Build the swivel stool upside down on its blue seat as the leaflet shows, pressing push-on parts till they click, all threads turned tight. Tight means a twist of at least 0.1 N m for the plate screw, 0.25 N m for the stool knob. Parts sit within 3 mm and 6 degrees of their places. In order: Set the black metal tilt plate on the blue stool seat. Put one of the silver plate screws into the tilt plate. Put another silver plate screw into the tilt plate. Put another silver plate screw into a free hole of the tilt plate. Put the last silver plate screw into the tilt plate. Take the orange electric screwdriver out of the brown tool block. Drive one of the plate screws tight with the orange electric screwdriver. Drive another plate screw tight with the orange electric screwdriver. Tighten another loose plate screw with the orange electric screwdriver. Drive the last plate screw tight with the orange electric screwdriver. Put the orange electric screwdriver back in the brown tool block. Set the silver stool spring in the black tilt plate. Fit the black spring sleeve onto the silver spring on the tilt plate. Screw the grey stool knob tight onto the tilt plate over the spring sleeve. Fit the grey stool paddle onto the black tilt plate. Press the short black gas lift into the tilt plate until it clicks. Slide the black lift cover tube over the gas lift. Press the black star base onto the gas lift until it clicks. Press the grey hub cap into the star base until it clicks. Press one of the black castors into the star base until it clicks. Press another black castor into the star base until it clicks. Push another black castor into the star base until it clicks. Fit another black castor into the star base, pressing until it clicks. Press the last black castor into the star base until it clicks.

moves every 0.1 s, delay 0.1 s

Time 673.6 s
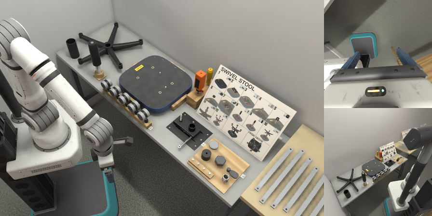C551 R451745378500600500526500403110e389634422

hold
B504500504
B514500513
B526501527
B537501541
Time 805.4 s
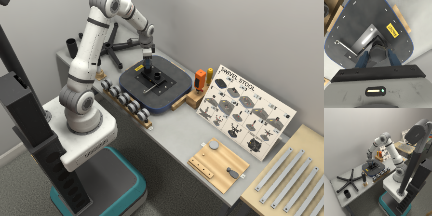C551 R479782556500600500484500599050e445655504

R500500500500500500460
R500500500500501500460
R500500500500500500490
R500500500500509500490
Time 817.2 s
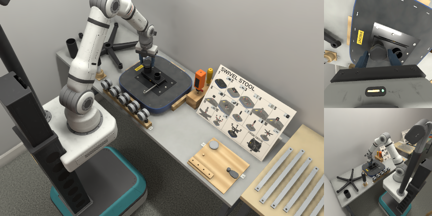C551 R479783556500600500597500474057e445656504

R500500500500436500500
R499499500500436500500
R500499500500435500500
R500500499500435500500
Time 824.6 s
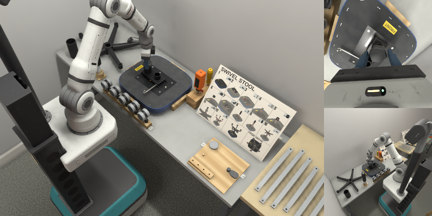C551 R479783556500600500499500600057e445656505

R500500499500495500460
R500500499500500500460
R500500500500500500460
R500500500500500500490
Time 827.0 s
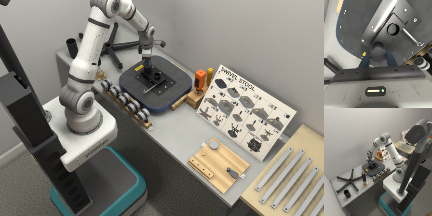C551 R480784556500600501492501400043e446656504

R498500500499511500500
R498500500499511500500
R498500500499511500500
R498500500499512500500
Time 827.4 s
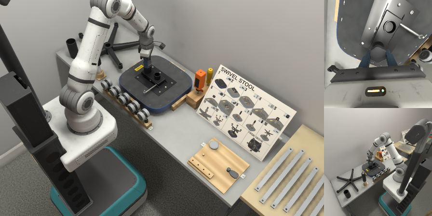C551 R480784556500600501475501403043e446656504

R498500500499512500500
R498500500499511500500
R498500500499511500500
R498500500499512500500
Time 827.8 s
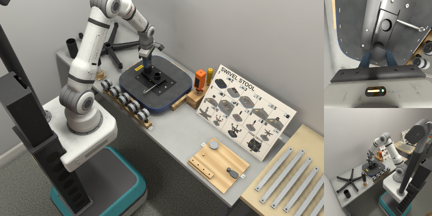C551 R480784556500600501460501408043e446656504

R498500500499510500500
R498500500499507500500
R498500500499505500500
R498500500499505500500
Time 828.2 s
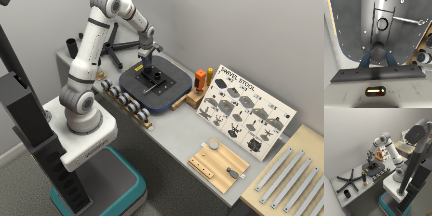C551 R480784556500600501449501414043e446656504

R498500500499505500500
R498500500499505500500
R498500500499504500500
R498500500499505501500
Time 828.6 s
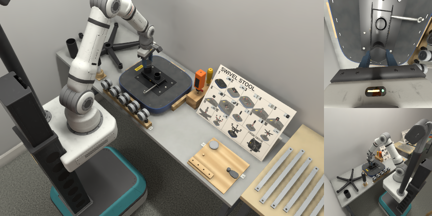C551 R480784556501600501444501417043e446656504

R498500500499505501500
R500500500500500500500
hold
hold
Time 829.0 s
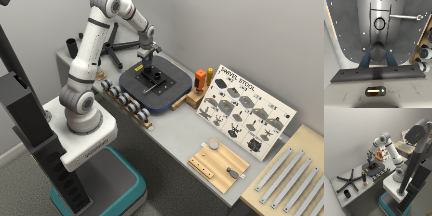C551 R480784556501600501441501419043e446656504

hold
hold
R500500500500498500515
hold
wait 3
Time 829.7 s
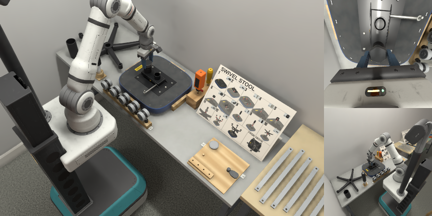C551 R480784556500600501442501419055e446656504

hold
R500490500
R501480498
R505471491500496500500
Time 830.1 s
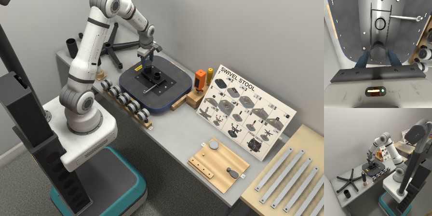C551 R480781556501600501443501418058e445656504

R512472481500492500478
R523479466500487500500
R532488453500484500500
R536497446500481500500
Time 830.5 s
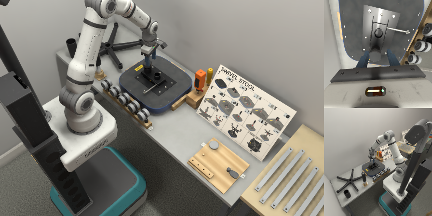C551 R486772546501600501454501411048e444650495

R537502445499478500500
R537507445499476500500
R537509445499474500500
R537510445500473500500
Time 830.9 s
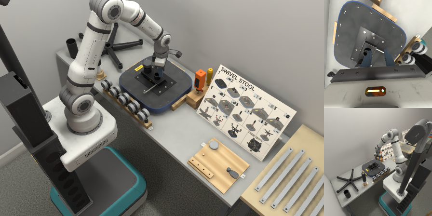C551 R501773524500600501483501401036e450647485

R537511445500472500500
R537512445499471500500
R537512446499470499500
R536511447499469499500
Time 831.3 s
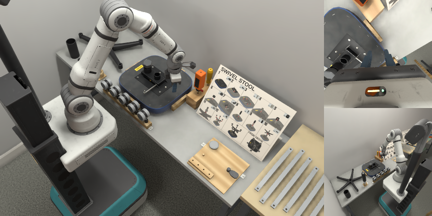C551 R516777502499600501523501403036e460649476

R536511447500469500500
R536512447499469500500
R537512447499469499500
R537512447499468499500
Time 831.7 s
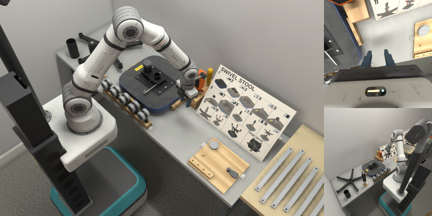C551 R531782481499600501561501421036e470654467

R537512447500469500500
R537512447500470500500
R536512447500470499500
R536511446500470499500
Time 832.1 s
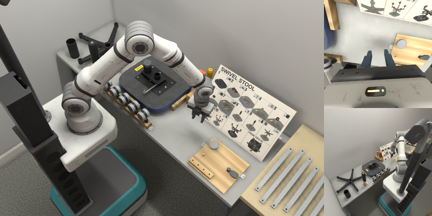C551 R545786459499600501589501454036e480661457

R537511446499471499500
R538512446499473499500
R537514446499474499500
R537516446500476500500
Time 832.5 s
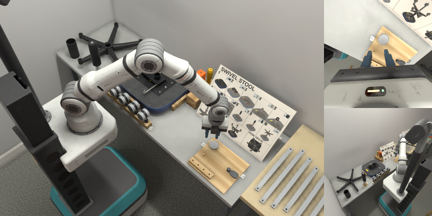C551 R560791437500600500600500492036e489671445

R537518447500478500500
R535522450500480499500
R530525456500483499500
R521525470500488499500
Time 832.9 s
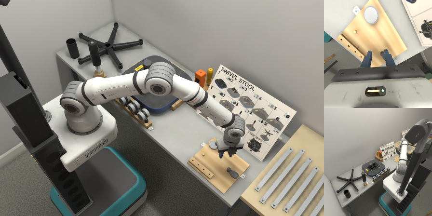C551 R576800414500600501597500524036e500692431

R512523483499493499500
R505517493499496499500
R502512498
R501506500
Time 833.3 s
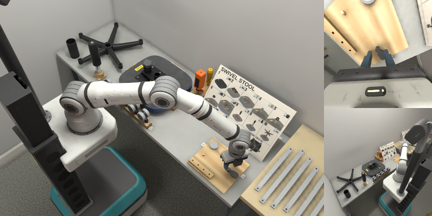C551 R579807409500600500595500531036e502699429

hold
hold
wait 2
R499508500500496500500
R498515499500493500500
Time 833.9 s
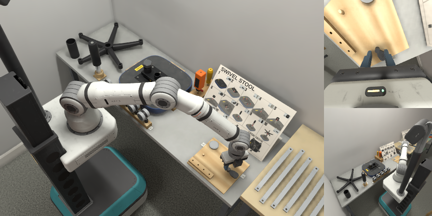C551 R579808409500600500595500532036e503700429

R498518499
R499513500500498500500
R499507500
R500503500
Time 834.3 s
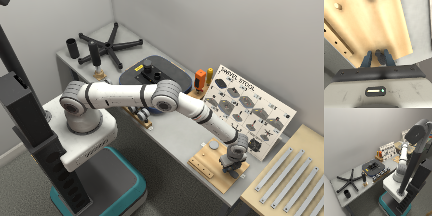C551 R578814409500600500593500538036e504704428

hold
R500500500500500500464
hold
hold
hold
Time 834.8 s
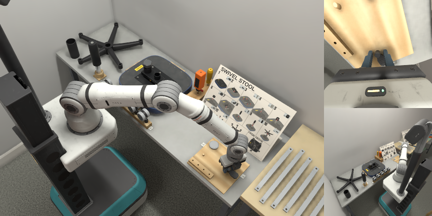C551 R578814409500600500593500538027e504704428

hold
hold
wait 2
R499488501500501500500
R496476505500503500500
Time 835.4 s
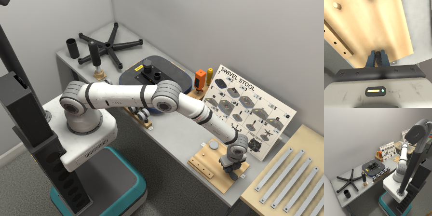C551 R578814409500600500593500538016e504704428

R485466517500507500500
R472465530500512500500
R461468541500516500500
R455474546500519501500
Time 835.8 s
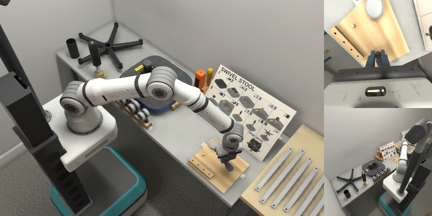C551 R571802417501600500597499526016e499690432

R453480549500521501500
R452482550500523501500
R451483551500524501500
R452484551501525501500
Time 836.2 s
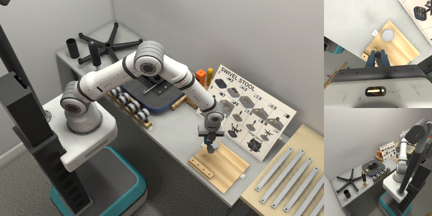C551 R552793437501600499600499496016e489671443

R453485550501527500500
R452485550500528500500
R452485550500528501500
R452486550500527501500
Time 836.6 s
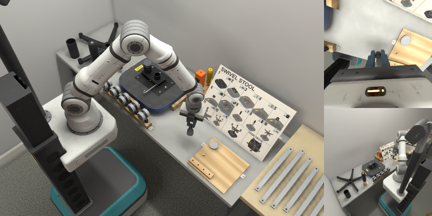C551 R530787460501600499590499455016e474655456

R453488550500527501500
R452489551500526500500
R452490551501526500500
R452491551501525500500
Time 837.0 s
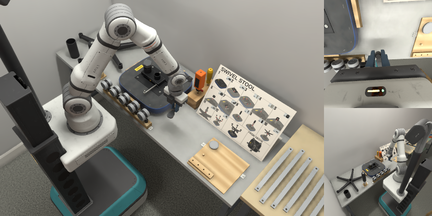C551 R513783478501600499571499429016e464649464

R452494552501524501500
R452497552500522501500
R453503550500519501500
R457510546501516500500
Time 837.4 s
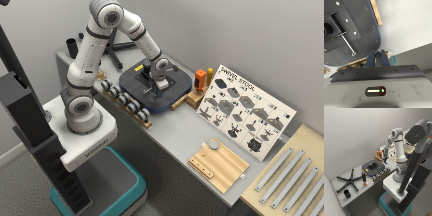C551 R494781498501600499544499410016e452644473

R468517534501512501500
R481520521501508501500
R492517510
R497512504500502500500
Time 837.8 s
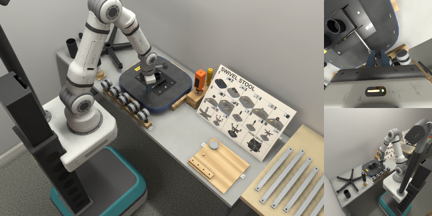C551 R482788511500600500531500405016e449646483

R499506502
hold
hold
hold
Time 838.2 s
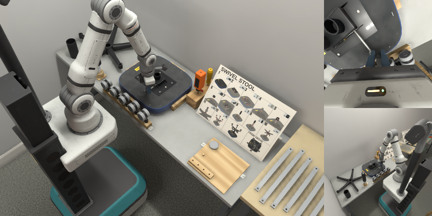C551 R482790511500600499529500404016e451648486

hold
R496500505500497500500
R492501510501494499500
R490502514501487499500
R491503513501483498500
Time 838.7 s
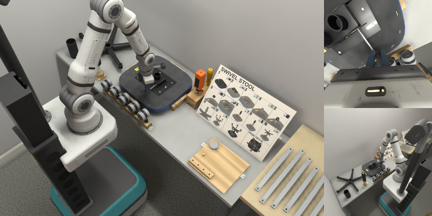C551 R480790514501600500535500406016e450648487

R494503509501485499500
R496503505501490499500
R499502501500495500500
R500501500500498500500
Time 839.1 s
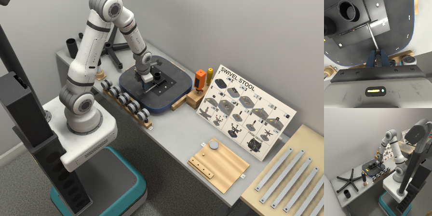C551 R478791517502600501552500414016e449649489

hold
hold
R500500500
R500502500
R500504500
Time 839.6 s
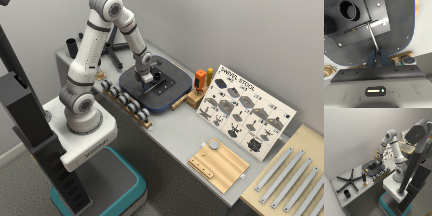C551 R478792517502600501552500415016e449649489

R500506500
R500506500
R500506500
R500506500
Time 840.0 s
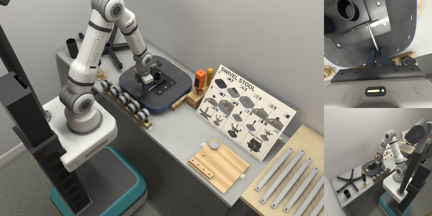C551 R478794517502600501552500415016e450650491

R500506500
R500506500
R500506500
R500506500
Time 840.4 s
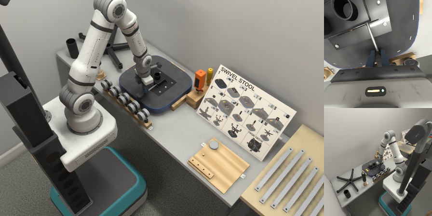C551 R478796517502600501552500415016e452652493

R500508500
R499511500
R499512499
R499514499
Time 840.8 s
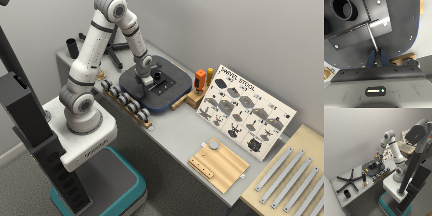C551 R478797517502600502552500415017e453652493

R499514499
R499513499
R499511499
hold
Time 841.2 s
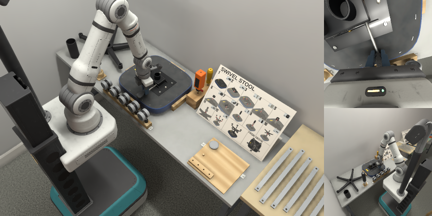C551 R478799517502600502552500414017e454654494

hold
R499505499
R500502499500499500515
R500501499
hold
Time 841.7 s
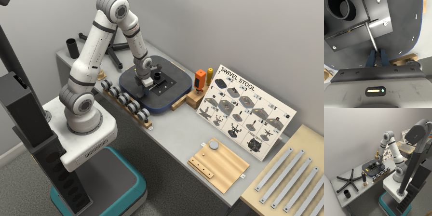C551 R478799517502600502552500415016e454654494

hold
hold
R499499500
hold
hold
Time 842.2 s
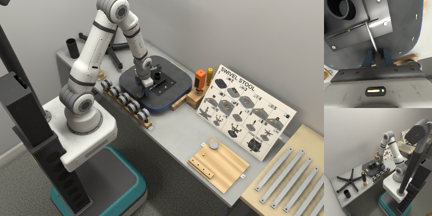C551 R478799517502600502553500415031e454654494

hold
R500485500
R498468501
R489454507500499500500
R478451514499498500540
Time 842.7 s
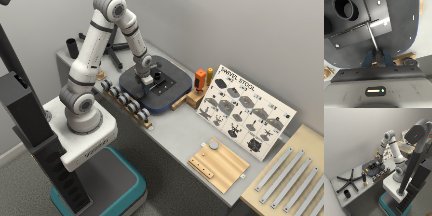C551 R478793517502600502553500415031e450650491

R466452523499497500500
R457455529500496501500
R452458533500495501500
R451460534500495501500
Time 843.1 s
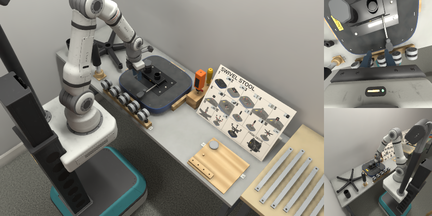C551 R463772527502600501557500418047e428639480

R451460534499495501500
R451460534500494501500
R449463536500494501500
R447467537500494502500
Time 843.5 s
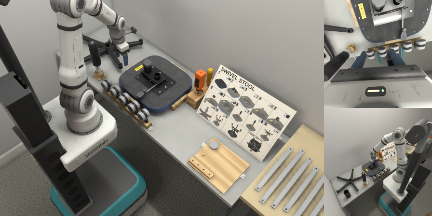C551 R443755540502600501563499422071e418636474

R445472538499495502500
R444478539500495501500
R444487540500495501500
R447497537500496501500
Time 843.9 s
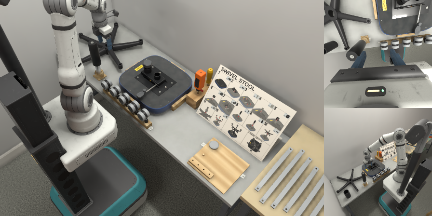C551 R424745553501600500568499426071e414636477

R461508528
R475516518500498501500
R489517508
R496513504
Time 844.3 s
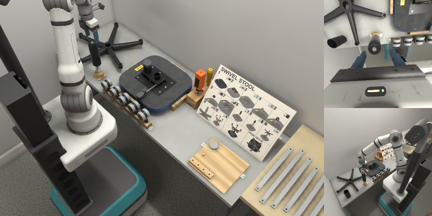C551 R407748565501600500571499430071e409640488

R499507501
hold
hold
hold
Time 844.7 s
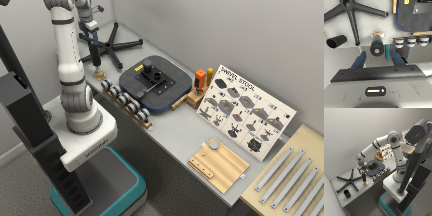C551 R406750566500600500571500430071e409640489

hold
R499507501
R499517502
R499529502
R500534501
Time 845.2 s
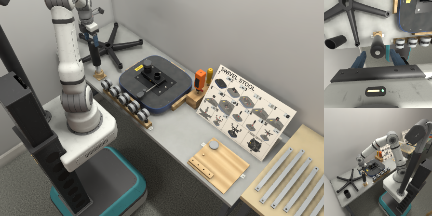C551 R406755567500600500571500430071e409641491

R500531499
R500522499
R500511499
R500504500
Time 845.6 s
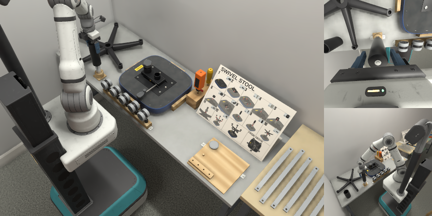C551 R406766566500600500571500430071e408645498

hold
R500500500500500500460
R500500500500500500460
R500499500500500500460
R500499500500500500460
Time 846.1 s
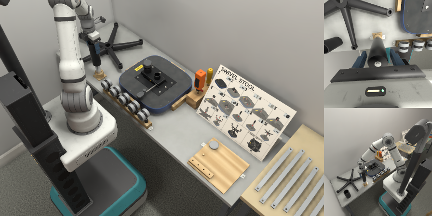C551 R406766567500600500571500430059e408645499

R500499500500500500460
R500500500500500500460
R500500500500500500490
R500500499500500500490
R500500499500500500490
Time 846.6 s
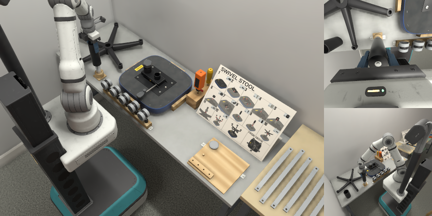C551 R406766567500600500571500430048e408645499

hold
R500500500
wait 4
R500495500
R500488500
R500477500
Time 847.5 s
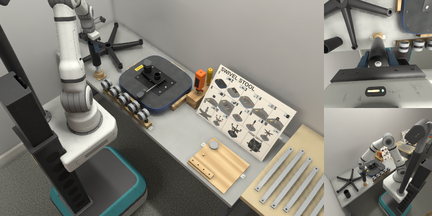C551 R406766567500600500571500430048e408645498

R502469499
R512459497
R526454494
R543455489
